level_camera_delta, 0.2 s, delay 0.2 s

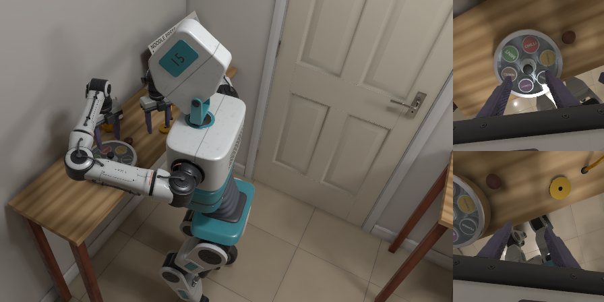R -185 1177 1250, 0 100 0, 84 0 54, 70. L -362 1146 1122, -1 100 1, 68 0 73, 70. Base. Camera 1305, 6 72 69, 100 -9 0

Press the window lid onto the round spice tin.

R500500500 L544452486500500500500 B500500500
